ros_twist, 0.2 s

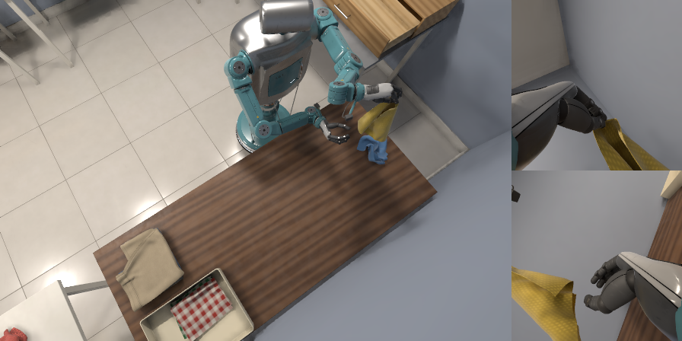R 561 54 289, 66 64 40, 70 -72 0, 26, tips 15 28 123, 21 68 125, 4 70 125. L 612 121 581, 45 69 -57, -32 -47 -82, 0, tips 13 -41 124, 21 -48 125, 4 -51 125. Base. Camera 783 -613 1487, -24 16 -96, 55 83 0

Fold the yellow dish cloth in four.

right_twist: {linear: {x: -0.065, y: 0.030, z: 0.022}, angular: {x: -0.05, y: 0.08, z: -0.37}}
right_gripper: {position: 0.028}
right_thumb: {thumb_x: -0.002, thumb_y: -0.033, thumb_z: 0.008}
right_index: {index_x: 0.000, index_y: 0.015, index_z: 0.007}
right_middle: {middle_x: 0.000, middle_y: 0.005, middle_z: 0.007}
left_twist: {linear: {x: -0.013, y: 0.018, z: 0.001}, angular: {x: -0.01, y: 0.00, z: 0.10}}
left_gripper: {position: 0.000}
left_thumb: {thumb_x: 0.000, thumb_y: 0.000, thumb_z: 0.000}
left_index: {index_x: 0.000, index_y: 0.000, index_z: 0.000}
left_middle: {middle_x: 0.000, middle_y: 0.000, middle_z: 0.000}
cmd_vel: {linear: {x: 0.000, y: 0.000}, angular: {z: 0.00}}
